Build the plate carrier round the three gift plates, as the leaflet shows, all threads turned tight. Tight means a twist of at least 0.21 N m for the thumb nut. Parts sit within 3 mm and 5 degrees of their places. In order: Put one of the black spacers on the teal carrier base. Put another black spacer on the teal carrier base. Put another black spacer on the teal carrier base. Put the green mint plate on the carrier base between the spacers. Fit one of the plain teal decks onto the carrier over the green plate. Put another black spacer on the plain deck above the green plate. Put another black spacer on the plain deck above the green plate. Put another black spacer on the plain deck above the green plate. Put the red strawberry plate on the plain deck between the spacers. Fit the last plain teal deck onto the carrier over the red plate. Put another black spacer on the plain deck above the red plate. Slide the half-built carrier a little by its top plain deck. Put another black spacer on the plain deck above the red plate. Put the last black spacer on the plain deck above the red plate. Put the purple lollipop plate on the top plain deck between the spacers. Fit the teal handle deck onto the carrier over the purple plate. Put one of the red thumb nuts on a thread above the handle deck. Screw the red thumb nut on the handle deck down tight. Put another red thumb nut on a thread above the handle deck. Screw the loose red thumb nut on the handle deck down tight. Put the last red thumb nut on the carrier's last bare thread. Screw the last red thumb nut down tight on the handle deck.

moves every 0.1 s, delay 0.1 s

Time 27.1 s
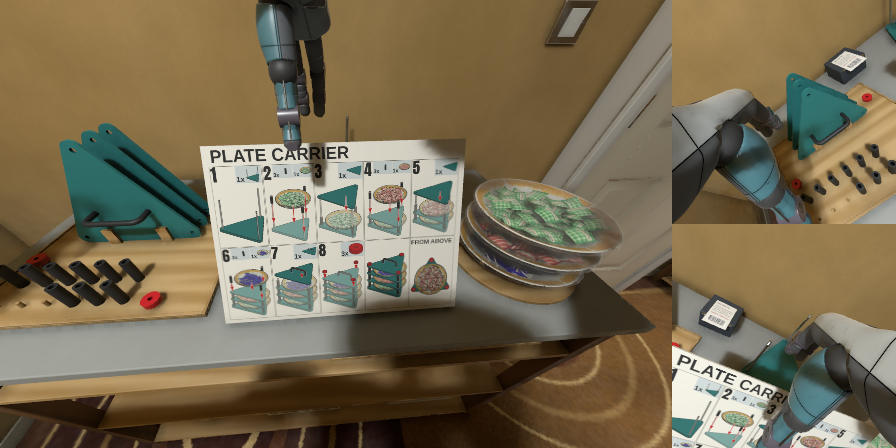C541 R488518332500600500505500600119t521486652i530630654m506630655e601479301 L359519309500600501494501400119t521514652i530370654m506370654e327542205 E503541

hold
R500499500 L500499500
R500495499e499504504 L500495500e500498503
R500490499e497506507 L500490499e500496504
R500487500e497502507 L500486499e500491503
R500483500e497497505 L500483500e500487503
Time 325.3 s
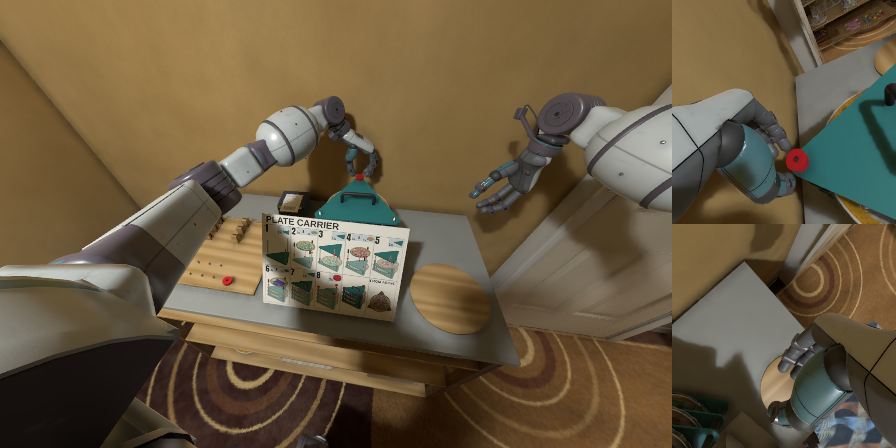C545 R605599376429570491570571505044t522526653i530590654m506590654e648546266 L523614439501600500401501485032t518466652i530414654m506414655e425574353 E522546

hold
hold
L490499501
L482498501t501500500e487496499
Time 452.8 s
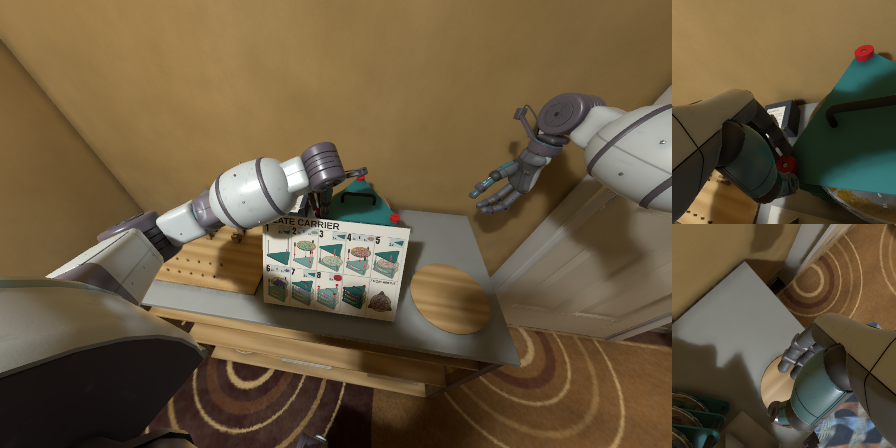C545 R605599376429570491570571504044t522526653i530590654m506590654e648546266 L488614387500600501538501407026t521469654i530421655m505425655e391592331 E522546

Lt501487497i500510497m501503498
Lt502479495i500515496m501506498
L500500500500505500500t502479495i500515495m501507497
L501500500500514500500i499515495m500507497
L501500500500520500500
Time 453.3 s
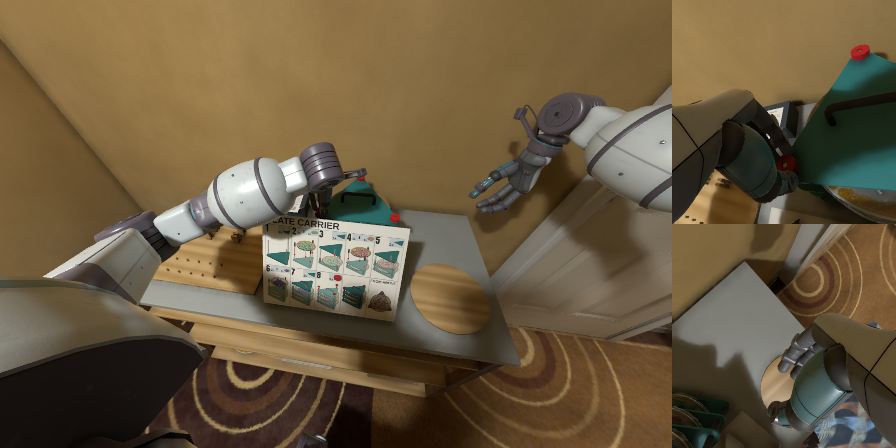C545 R605599376429570491570571505044t522526653i530590654m506590654e647546266 L488615387500600501532501405021t522466653i530423655m506426654e390592330 E522546

L501500499500522499500t501477493i499517494m500507497
L501500499500523499500t500475492i500519493
L501500499500523499500t498473491i500521493m501507497e475483490
L501500500500522499500
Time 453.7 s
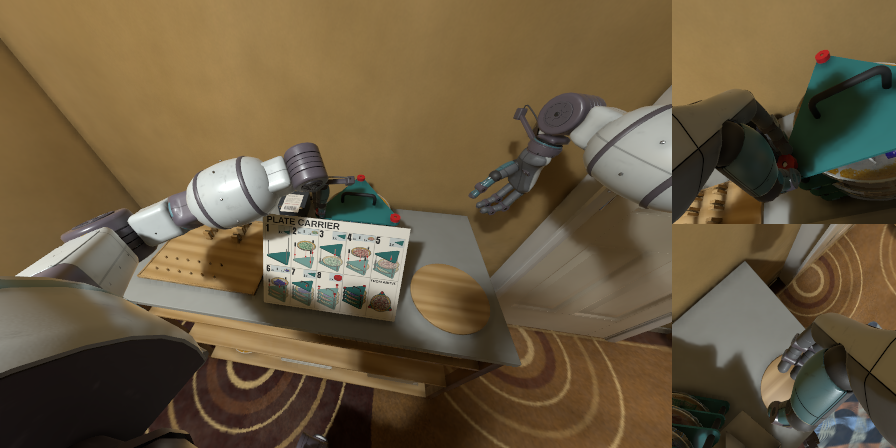C545 R605599376429570491570571504044t522526653i530590654m506590654e648546266 L488615387500600501500501400019t527464653i530423655m505427654e381587327 E522546

L501499500500523499500t494475492
L502499500500520499500
L502500499500514499500t491476492i499521492
L501500500500496500500
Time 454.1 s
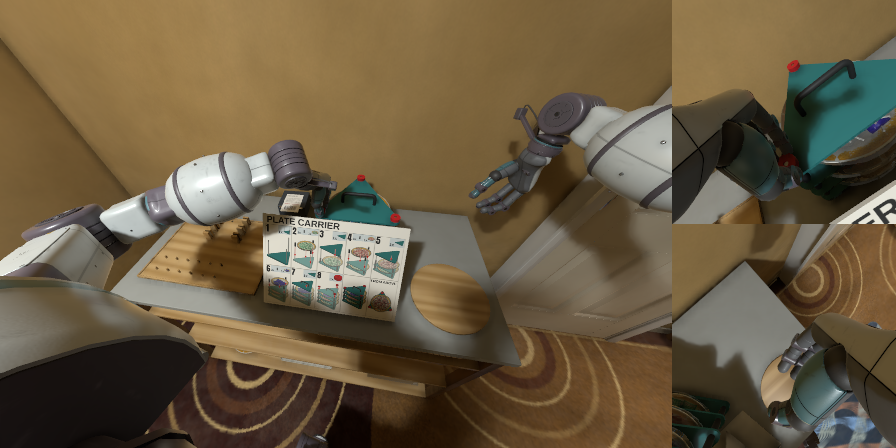C545 R605599376429570491570571505044t522526653i530590654m506590654e648546266 L488614386500600501471501404017t530463653i531423655m505429653e372581323 E522546

Lt489476491
hold
hold
Lt490475492
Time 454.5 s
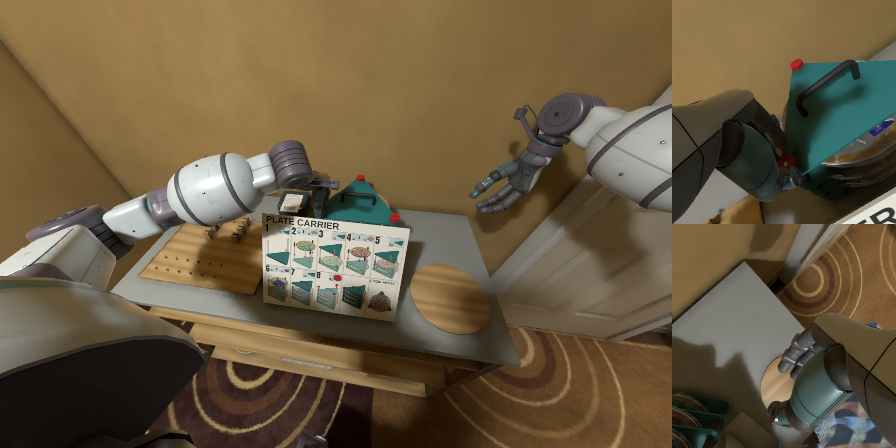C545 R605599376429570491570571504044t522526653i530590654m506590654e647546266 L487614386500600501478501403018t528464653i531424655m505428654e373581323 E522546

L500500500500500500500
Lt489476492
hold
Lt488475491
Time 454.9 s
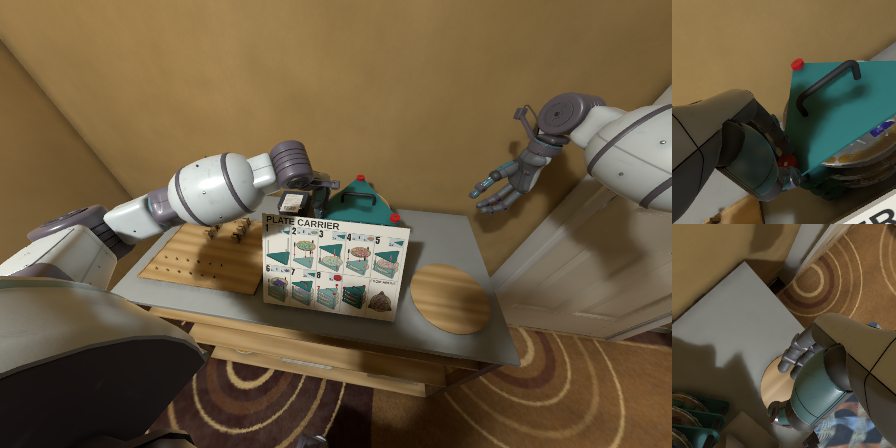C545 R605599376429570491570571505044t522526653i530590654m506590654e648546266 L487614386500600501478501402018t527464653i531424655m505428654e373582323 E522546

Lt492482494i499515495m501505498
Lt497494498i499505498m500502499
Lt501500500i499500500m500499500
Lt500501500i500499500
Lm500499500
Lt499501500i501500500m500499500
Lt499503500i500498500m500497500
Lt497506500i499492499m501490500
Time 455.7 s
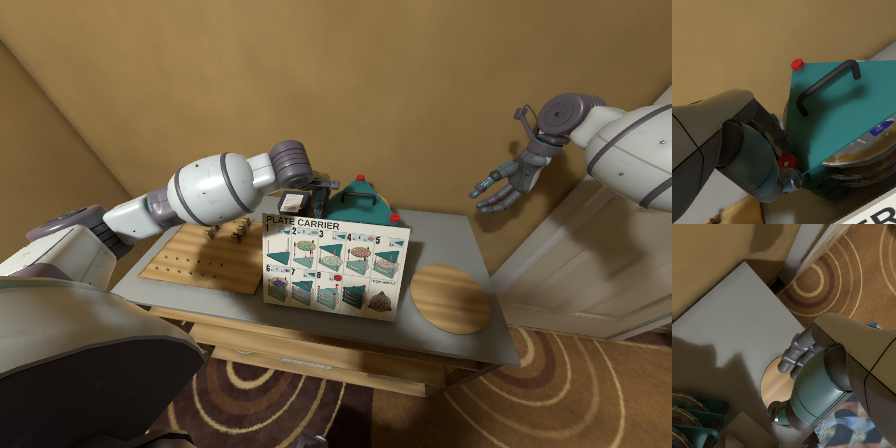C545 R605599376429570491570571505044t522526653i530590654m506590654e648546266 L487614386500600501478501403023t528467653i532421655m505426654e373581323 E522546

Lt495510500i499489499m501488499
Lm501485500
Lt497504500i499495500m500492501
Lt498499500i499499500
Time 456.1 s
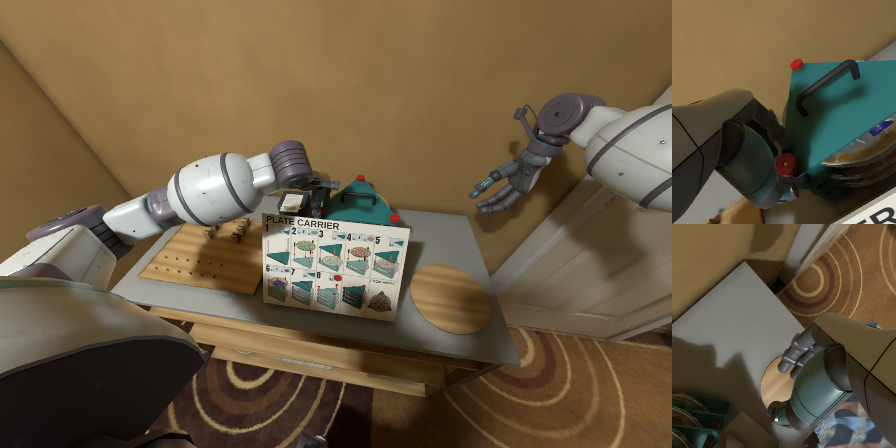C545 R605599376429570491570571504044t522526653i530590654m506590654e648546266 L487614386500600501477501403045t523476653i531410654m506411654e373581323 E522546

L500499500
L500495500
L500488500500501500500
L497477501
